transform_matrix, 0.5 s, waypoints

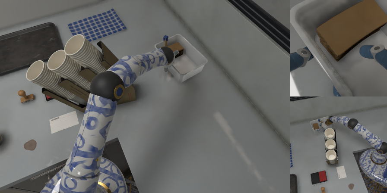R 800 -49 56, 63 12 -77, -12 -96 -24, 72, tips 0 -44 146, 38 22 147, -38 22 146. Base. Camera 114 -208 831, 48 20 -86, 35 -94 -3
matrix: 0.769 -0.124 0.627 0.800 -0.249 -0.962 0.115 -0.049 0.589 -0.244 -0.770 0.056; gripper: 0.072; thumb: 0.000 -0.044 0.146; index: 0.038 0.022 0.147; middle: -0.038 0.022 0.146
base: 0.000 0.000 0.000

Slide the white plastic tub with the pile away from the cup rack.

matrix: 0.752 -0.152 0.642 0.823 -0.282 -0.954 0.105 -0.065 0.596 -0.260 -0.760 0.056; gripper: 0.071; thumb: 0.000 -0.044 0.147; middle: -0.037 0.022 0.146
base: 0.000 0.000 -0.001
